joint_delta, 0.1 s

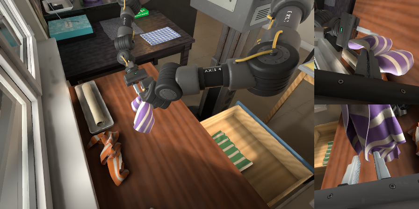R joints 64 18 -105 72 -11 22 56, 541 53 991, 0 88 -47, 100 0 0, 29. L joints 76 34 -93 77 -49 34 -41, 557 125 1083, -17 -75 -64, -8 66 -75, 2. Torso joints 940. Camera 783 602 1606, -32 -57 -76, -86 51 -1

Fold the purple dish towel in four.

R493484502484501497498500 L500500500500500500500502
